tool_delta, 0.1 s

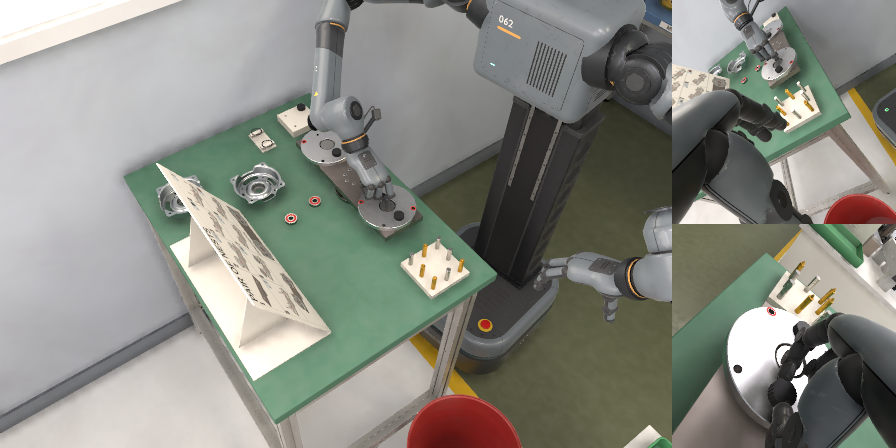R 69 1065 938, 0 100 0, 54 -1 -84, 9, tips 17 28 108, 25 62 109, 6 44 63, -13 42 57. L 405 882 536, 0 100 0, 68 0 -73, 96, tips 17 13 122, 29 -106 123, 6 -107 125, -18 -107 121. Base. Camera 1124, -2 78 62, 100 3 0

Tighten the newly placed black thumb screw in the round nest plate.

R499500500500499501491t502504498i499492496m500500500r500501500 L499500500 B500500500
